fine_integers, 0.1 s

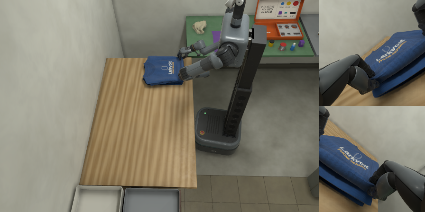R 433 -236 71, 34 6 -94, 92 18 35, 3, tips 12 32 124, 24 50 125, 6 52 126, -13 50 122. L 389 -30 70, 34 7 -94, -92 -19 -34, 4, tips 21 -31 124, 24 -52 125, 6 -50 125, -13 -48 122. Base. Camera 167 1461 1758, 16 -56 -81, -97 -22 -5
43330,-23618,7092,18331,22300,3979,309,1229,3159,12367,2373,5013,12484,560,5222,12559,-1284,5037,12199,38897,-3007,6996,-22078,18076,-3181,383,2093,-3096,12405,2391,-5212,12536,560,-5047,12493,-1263,-4790,12160,0,0,0

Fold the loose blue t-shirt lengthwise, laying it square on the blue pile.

43335,-23680,7207,18082,21993,4511,0,2057,6339,11077,2174,3123,11584,560,4135,11978,-1248,4784,12109,38885,-3068,7106,-21798,17857,-3462,43,2090,-6173,11185,2268,-3143,11552,560,-4069,11982,-1308,-4781,12123,0,0,-4
